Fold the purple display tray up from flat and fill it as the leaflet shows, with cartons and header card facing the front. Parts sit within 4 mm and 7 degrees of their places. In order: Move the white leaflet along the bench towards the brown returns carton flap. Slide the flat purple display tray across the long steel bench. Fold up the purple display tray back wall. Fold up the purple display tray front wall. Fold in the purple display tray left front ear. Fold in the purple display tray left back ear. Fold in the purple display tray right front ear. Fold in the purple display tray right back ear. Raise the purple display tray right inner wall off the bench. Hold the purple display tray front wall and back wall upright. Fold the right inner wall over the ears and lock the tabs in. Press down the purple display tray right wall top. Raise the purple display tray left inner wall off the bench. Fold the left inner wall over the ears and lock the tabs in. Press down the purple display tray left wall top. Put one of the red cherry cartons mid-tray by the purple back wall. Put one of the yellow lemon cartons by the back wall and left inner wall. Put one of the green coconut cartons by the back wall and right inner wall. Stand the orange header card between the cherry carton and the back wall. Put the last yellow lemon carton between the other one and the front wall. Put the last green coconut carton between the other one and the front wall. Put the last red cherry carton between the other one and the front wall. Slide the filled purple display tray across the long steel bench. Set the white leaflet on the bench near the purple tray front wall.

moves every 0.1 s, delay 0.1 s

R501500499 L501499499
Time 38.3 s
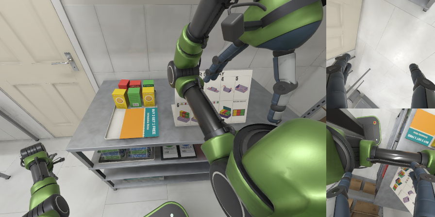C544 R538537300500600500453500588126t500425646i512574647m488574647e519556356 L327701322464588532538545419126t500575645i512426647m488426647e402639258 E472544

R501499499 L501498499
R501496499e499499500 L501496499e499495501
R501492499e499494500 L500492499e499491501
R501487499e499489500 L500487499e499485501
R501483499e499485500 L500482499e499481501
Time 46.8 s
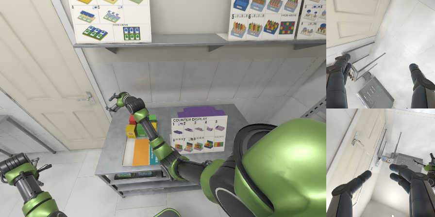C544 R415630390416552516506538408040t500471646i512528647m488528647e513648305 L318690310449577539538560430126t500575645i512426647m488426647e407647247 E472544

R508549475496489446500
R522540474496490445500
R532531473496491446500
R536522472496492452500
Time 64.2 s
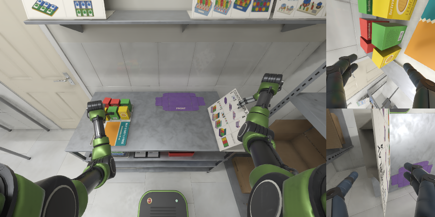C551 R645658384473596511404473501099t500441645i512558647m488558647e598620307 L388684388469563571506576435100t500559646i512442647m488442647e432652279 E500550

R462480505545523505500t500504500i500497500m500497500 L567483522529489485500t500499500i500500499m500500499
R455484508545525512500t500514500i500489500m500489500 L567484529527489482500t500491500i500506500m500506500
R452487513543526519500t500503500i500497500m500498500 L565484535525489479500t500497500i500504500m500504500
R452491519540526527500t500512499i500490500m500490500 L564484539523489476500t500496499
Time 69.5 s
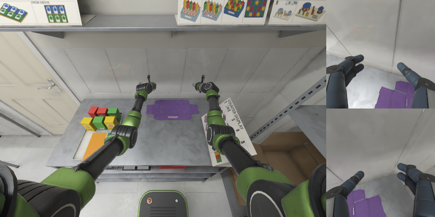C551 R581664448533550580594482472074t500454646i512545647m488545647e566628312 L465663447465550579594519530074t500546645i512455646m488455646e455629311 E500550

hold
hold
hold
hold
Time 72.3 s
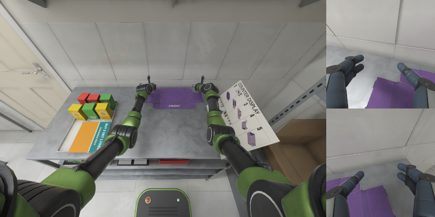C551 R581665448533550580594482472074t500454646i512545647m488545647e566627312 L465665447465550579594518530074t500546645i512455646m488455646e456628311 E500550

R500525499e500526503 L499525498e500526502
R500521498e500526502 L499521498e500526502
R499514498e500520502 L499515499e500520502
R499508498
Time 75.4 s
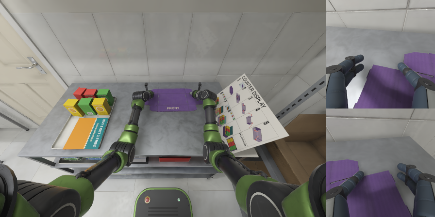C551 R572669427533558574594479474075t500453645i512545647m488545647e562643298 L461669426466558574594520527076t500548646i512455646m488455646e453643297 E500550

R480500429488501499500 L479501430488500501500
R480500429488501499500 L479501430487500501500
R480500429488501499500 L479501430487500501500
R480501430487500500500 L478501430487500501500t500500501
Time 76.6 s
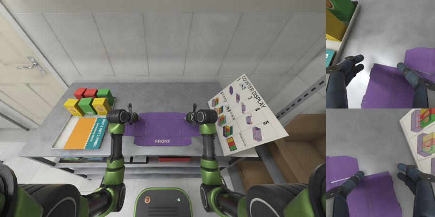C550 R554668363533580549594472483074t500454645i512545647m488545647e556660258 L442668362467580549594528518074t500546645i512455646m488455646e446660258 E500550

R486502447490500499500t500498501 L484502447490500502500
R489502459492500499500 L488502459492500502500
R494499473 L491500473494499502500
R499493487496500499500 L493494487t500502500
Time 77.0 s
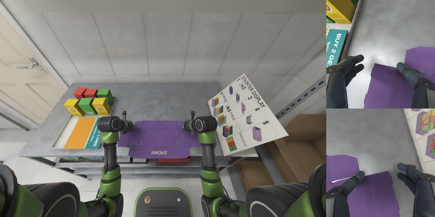C550 R550668347533584542594470485073t500455646i512545647m488545647e556661249 L438668347467584543594529515074t500546646i512455646m488455646e445661248 E500550

R502483496 L494484495t500502500
R502470500 L496471499498500501500t500502500
R501468500t500500499 L498468500t500500499
R500477498t500501499 L500477499t500499500
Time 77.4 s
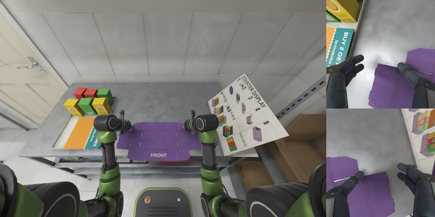C551 R550662345534585540594469486076t500452646i512545647m488545647e555660250 L436663345466585540594531515076t500547646i512455646m488455646e445660249 E500550

L500488499t500499500
hold
hold
hold
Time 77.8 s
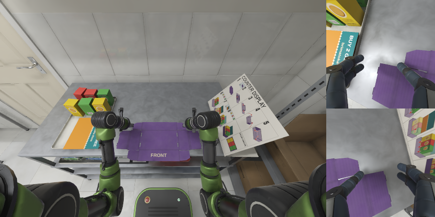C551 R550658345534585540594469486075t500453645i512545647m488545647e555660254 L436658345466585539594531515075t500547646i512455646m488455646e445660253 E500550

hold
hold
R501500500 L501500499
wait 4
R500497499 L500497499
R500492499e500492501 L500492499e500493500
R500485499e500485501 L500485499e500486500
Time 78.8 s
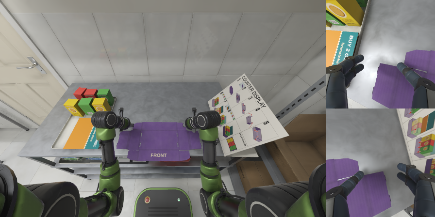C551 R550658345534585540594469486075t500453645i512545647m488545647e555660254 L437658345466585539594531515075t500547646i512455646m488455646e445660253 E500550

R500478499e500477500 L500478499e500478499
R500473499e500474501 L500472499e500474501
R500467499e499472504 L500467499e500472504
R500466499e499471505 L501466500e500471505
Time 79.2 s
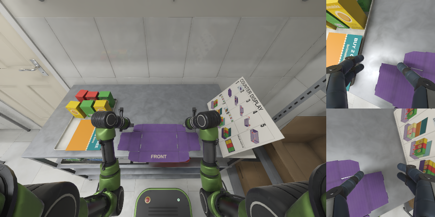C551 R550658345534585540594469486075t500453645i512545647m488545647e555661254 L437658345466585539594531515075t500547646i512455646m488455646e445661254 E500550

R500467499e500471504 L501468500e500471503
R501470499e500471502 L501470499e500471501
R501471499e500471501 L500471499e500471500
R501471499e500471501 L500470498e500471500
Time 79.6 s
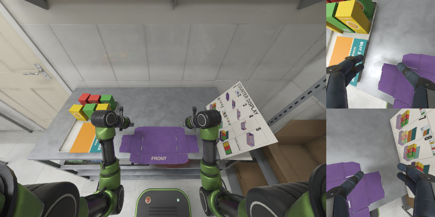C551 R550657345534585540594469486075t500453645i512545647m488545647e555661255 L437657345466585539594531515075t500547646i512455646m488455646e445661255 E500550

R500472499e500471500 L500471499e500471500
R500471499e500471500 L500471499e500471500
R500471499e500471501 L500471499e500471500
R500471499e500471500 L500472499e500471499
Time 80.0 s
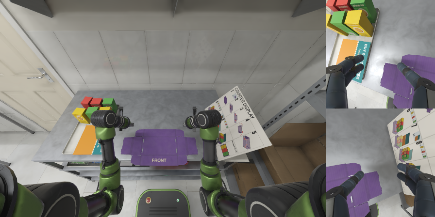C551 R550657345534585540594469486075t500453645i512545647m488545647e555661256 L437657345466585539594531515075t500547646i512455646m488455646e445661255 E500550

R500471499e500471500 L500471499e500471499
R500470499e500471501 L500470499e500471501
R500470499e500471501 L500470499e500471501
R500471499e500471500 L500471499e500471500
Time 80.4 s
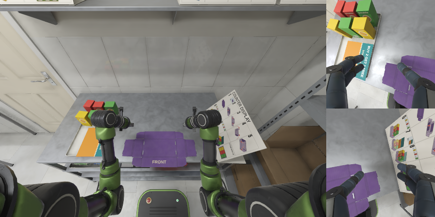C551 R550657345534585540594469486075t500453645i512545647m488545647e555661255 L437657345466585539594531515075t500547646i512455646m488455646e445661255 E500550

R500470499e500471501 L500470499e500471500
R500472499e500471500 L500471499e500471500
R500471498e500471500 L500471499e500471500
R500472499e500471499 L500472499e500471499
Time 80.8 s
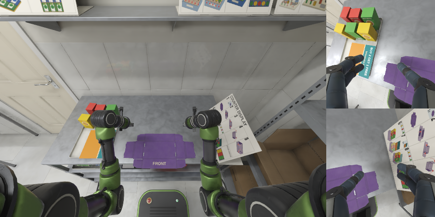C551 R550657345534585540594469486075t500453645i512545647m488545647e555661255 L437657345466585539594531515075t500547646i512455646m488455646e445661255 E500550

R500475499e500471497 L500475499e500471497
R500480499e500474496 L500479499e500474495
R500487499e500482497 L500486499e500482496
hold
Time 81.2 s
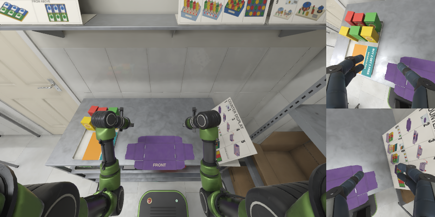C551 R550658345534585540594469486075t500453645i512545647m488545647e555661255 L437658345466585539594531515075t500547646i512455646m488455646e445661254 E500550

R500496499
hold
hold
B496500500
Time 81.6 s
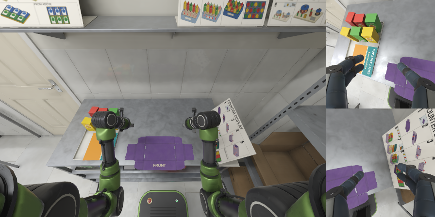C551 R550659345534585540594469486075t500453645i512545647m488545647e555660254 L437659345466585539594531515075t500547646i512455646m488455646e445660253 E500550

B485499500
B470499500
B461499500
B463499500
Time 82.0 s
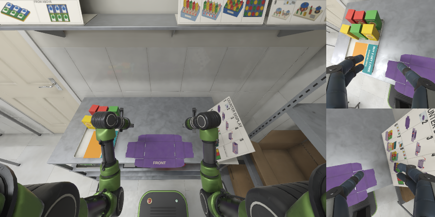C551 R550659343534585539594469486075t500453645i512545647m488545647e555660252 L437659343466586539594531514075t500547646i512455646m488455646e445660252 E500550

B476499500
hold
hold
R500505512 L500505512
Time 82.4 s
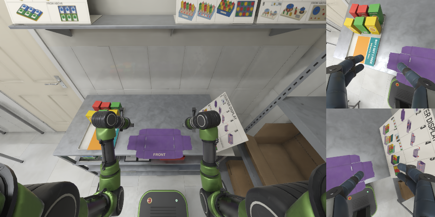C550 R550658347534585541594469486075t500453645i512545647m488545647e555660259 L437658347466585540594531515075t500547646i512455646m488455646e445660258 E500550

hold
hold
hold
hold
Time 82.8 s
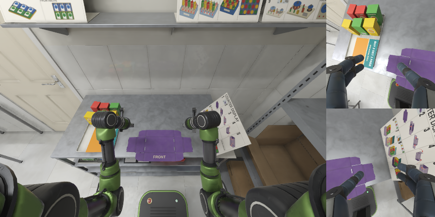C551 R550659344534585540594469486075t500453645i512545647m488545647e555660252 L437659344466585539594531515075t500547646i512455646m488455646e445660252 E500550

hold
hold
hold
hold
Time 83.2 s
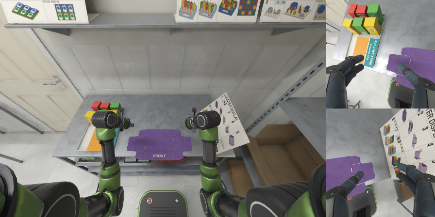C550 R550659346534585540594469486075t500453645i512545647m488545647e555660254 L437659345466585539594531515075t500547646i512455646m488455646e445660254 E500550

hold
hold
R501513502498499501500t500505496i500495495m500495495 L499513503498501499500t500496496i500505495m500505495
R503529509496499501500t500512486i500488486m500488485 L498528510496501498500t500488486i500512485m500512485
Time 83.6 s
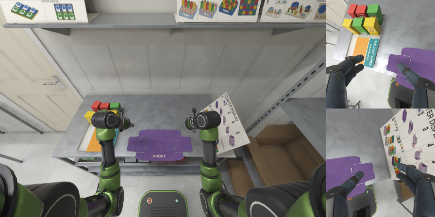C550 R550658345534585540594469486074t500453645i512545647m488545647e555660254 L437659345466585539594531515074t500546646i512455646m488455646e445660253 E500550

R505547517493498502500t500510493i500493496m500494496 L497547517494502497500t500490490i500508493m500508493
R506558521492498503500t500511498i500494499m500494499 L496557521493502497500t500493499i500504499m500504499
R506564522492498504500t500502495i500498495m500498495 L495564522492502496500t500499497i500501496m500501496
R506566521492498504500t500506497i500495496m500494496 L495566522492502496500t500496498i500503498m500503498
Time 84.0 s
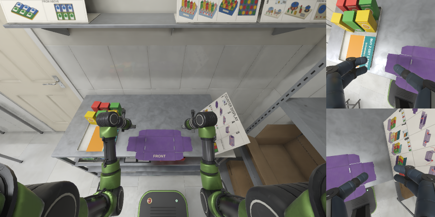C551 R551673350531589534595470490051t500467637i512535640m488535640e555660254 L436673350469589534595529511054t500535637i512465638m488465638e445660253 E500550

R506567521492498504500t500497496i500502496m500502496 L495567521492501496500t500488494i500509497m500509497
R506567521492498505500t500501499i500500499m500500499 L495567521492501496500t500500496i500500497m500500497
R506568521492499505500t500508496i500494498m500495498 L495567521493501496500t500499499i500501498m500501498
R506568521493500505500t500500499i500499500m500500499 L495567522493501495500t500505498i500497497m500497497
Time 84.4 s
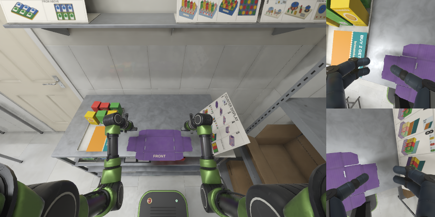C551 R553695357526593526596474495048t500468633i512533635m488533635e556660257 L434695357473593526596526507043t500530632i512470634m488470634e444659258 E500550

R506568519493500505500t500504498i500497499m500497499 L496568520493501495500t500503499i500498499m500498499
R505566517494500504500t500494500i500503498m500503498 L496566517493501496500t500503499
R504559511496500503500 L497559511
R502549504498500502500 L499548504i500499500m500499500
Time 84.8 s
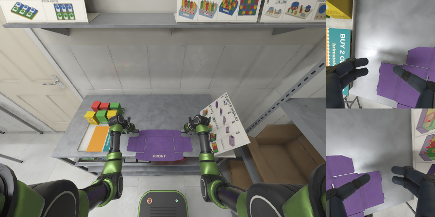C551 R555716363522596518598478496044t500469631i512531633m488531633e557658265 L433716363478596518598521504049t500534631i512468632m488468632e442658266 E500550

R501531496 L500531497500500499500
R500515491 L500515491
R499504490 L499504489
R498501490 L498501490
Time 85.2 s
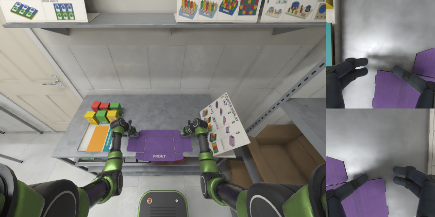C551 R555726363521596517598480497049t500467631i512533632m488533632e557657267 L433726363479596517598520504049t500534631i512467632m488467632e441657268 E500550

R497501491t500499500 L497501492
R497500493 L497500494
R497496497 L497496497
R498488500t500498501 L498488500t500501501
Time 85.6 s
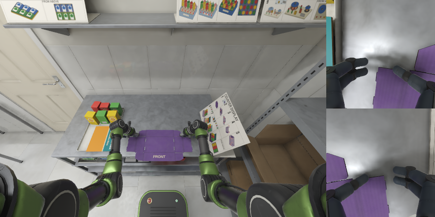C551 R554727361521596517598480496048t500467630i512533632m488533632e557658265 L432727361480596518598520504049t500533630i512467632m488467632e441657266 E500550

R499471502t500498501 L499471502
R500458501 L500458501
R500462500 L500462500
Rt500501500
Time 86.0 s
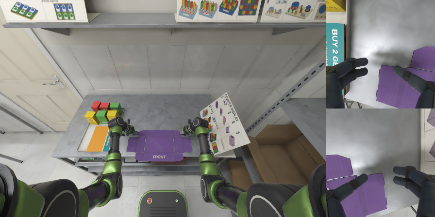C551 R554718361521596517598480497050t500465631i512533632m488533632e557658265 L432718361479596518598520504050t500535631i512467632m488467632e441657266 E500550

L500490499
hold
hold
hold
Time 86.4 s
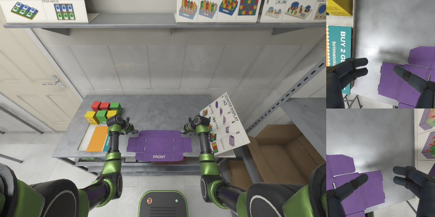C551 R554714362521596517598480497049t500466631i512533632m488533632e557658265 L431714361479596517598520504050t500535631i512467632m488467632e441658266 E500550

R496498493t500491511i500509511m500509512 L518500503498491502500t500498500i500501500m500501500
R491497486499500499500t500486513i500517514m500516514 L537501508496482504500t500496498i500503499m500503499
R488497481t500476512i500522512m500522512 L558501513494472506500t500499500i500501500m500501500
R486497479t500474505i500525505m500525505 L571502517493466507500t500497499i500502499m500502499
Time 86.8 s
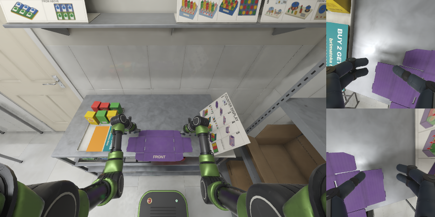C551 R552714359521596517598479497073t500455642i512546644m488545644e557658264 L437715363475596512596523514047t500532630i512469632m488468632e443657267 E500550

R485497476499500499500t500475502i500524502m500524502 L578501519493463508500t500501499i500499499m500499499
R482497473498500498500i500516500m500516500 L581502519493461508500
R480497471498501498500t500491499i500508499m500508499 L581502519493461508500
R478497469498501498500t500497500 L579504518494461507500
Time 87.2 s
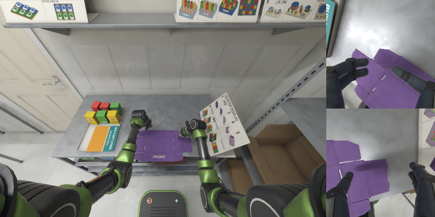C551 R547713352523596515597477497126t500427646i512572647m488572647e556660257 L461716369466593492581534547047t500532630i512468631m488468631e450654277 E500550

R478496469498501498500 L566512515495467506500
R478496468498500498500 L551520510496475505500
R478496468498500498500 L530519505498485503500
R478496469498500498500
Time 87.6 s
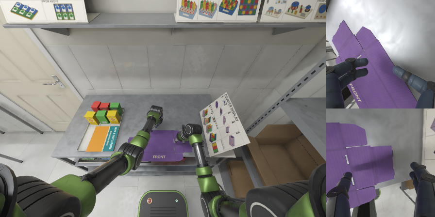C551 R540712342525596513597475497126t500425646i512574646m488574646e555660250 L481720373465590473558543569048t500533629i512468631m488468631e462643294 E500550

R478496469
R478496469498500499500
R478496469498501499500
R479497469497501498500
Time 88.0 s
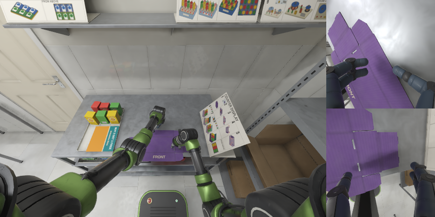C551 R534711333527596512596473497126t500425646i512574646m488574646e556661243 L483722374465589472555544572048t500533629i512468631m488468631e466639298 E500550

R478497469
R479498469498500498500
R478497469498500498500
R479499470
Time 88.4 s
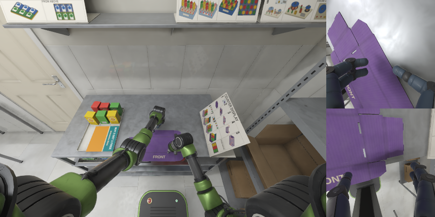C551 R527710323529595509596471497126t500425646i512574646m488574646e558660238 L483722374465590472555544572048t500533629i512468631m488468631e465639298 E500550

R483504476498500499500
R488511482
R492515488
R494516491
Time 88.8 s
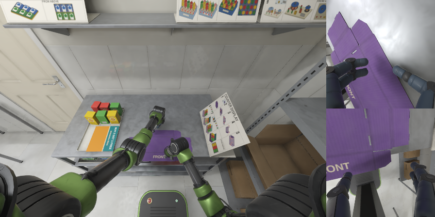C551 R522712316531595507595470498126t500425646i512574646m488574646e560660235 L483722374465590472555544572048t500533629i512468631m488468631e465640298 E500550

R495512494500500500500
R497508495
hold
hold
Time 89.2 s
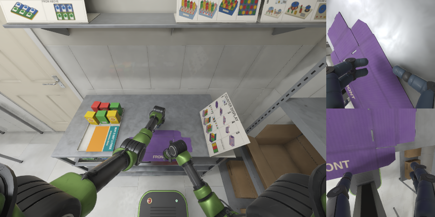C551 R520716314531595507595469498126t500425646i512574646m488574646e561660234 L483722374465590472555544572048t500533629i512468631m488468631e465639298 E500550

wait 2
R500504500 L500503499
R500509500 L499505499
R500511500 L499507498500499499500
R500510500 L499506497
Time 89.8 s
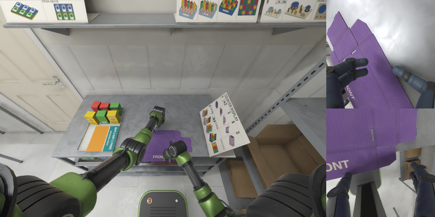C551 R520717314531595507595469498126t500425646i512574646m488574646e561660234 L483723374465590472555544571048t500533629i512468631m488468631e465639299 E500550

R500507499 L500504493
L500502487500500500500
L500500481
R500499499499500499500t500500499 L499500477
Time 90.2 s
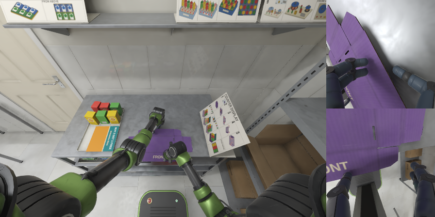C551 R521720314530595507595470498126t500425646i512574646m488574646e561660233 L483724372466590472554543572048t500533629i512468631m488468631e465640297 E500550

R500490499 L499499481
R499482501499500500500
R498481512499500504500
R497488524498500508500
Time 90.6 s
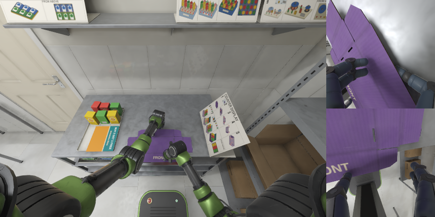C551 R521718314531595506595469498126t500425645i512574646m488574646e561660234 L483724367466590472555543572048t500533629i512468631m488468631e464645291 E500550

R497495534497500512500
R496500539497500514500
R495510547497499517500
R494521551496499518500
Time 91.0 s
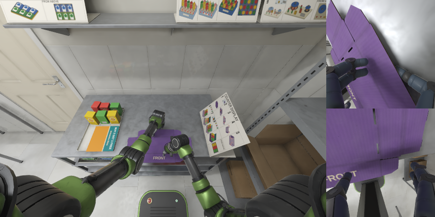C551 R519715323520598503598480499126t500425645i512574646m488574646e557661240 L483724366466590472554543572048t500533629i512468631m488468631e464645291 E500550

R496534541497499515500
R498540524 L500498499
R500532508 L500491497
Rt500501501 L500483493
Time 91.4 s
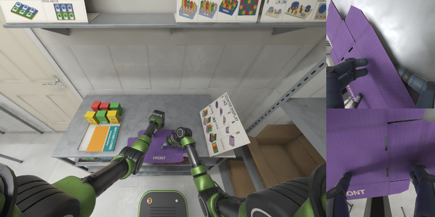C551 R517724336504600499600496500126t500424645i512574646m488574646e554660253 L483724366466590472554543572049t500534630i512468631m488468631e464645290 E500550

L500474485
R501514498t500502502i500499501m500499501 L500472478
L500476470t500497499
L500483464t500495498
